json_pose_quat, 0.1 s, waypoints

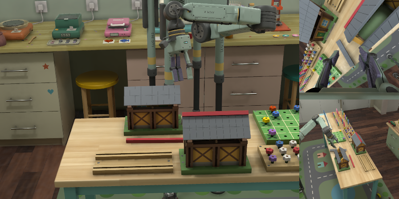R 580 -287 199, 40 -1 -92, -88 -29 -38, 58. Base. Camera 2033 -976 831, -85 32 -41, 37 93 -3
{"arm": {"position": [0.580, -0.287, 0.199], "rotation": [0.115, -0.785, 0.585, -0.166], "gripper": 0.058}, "base": [0.000, 0.000, 0.000]}

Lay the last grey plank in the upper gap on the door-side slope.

{"arm": {"position": [0.597, -0.267, 0.202], "rotation": [0.093, -0.830, 0.534, -0.131]}}
